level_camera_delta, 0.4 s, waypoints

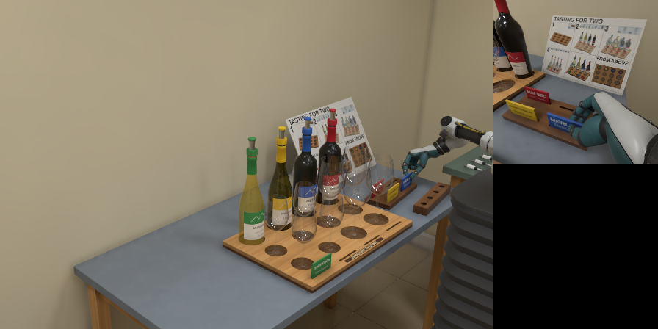R 623 927 2092, -37 84 -40, -79 -5 62, 2, tips 17 42 123, 22 59 124, 4 59 122, -10 40 66, -22 39 59. Base. Camera 989, 0 39 92, 100 0 0

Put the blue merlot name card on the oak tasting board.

R494459485504501506498t500509497i500498500m500498499r500500500l500500500 B500500500
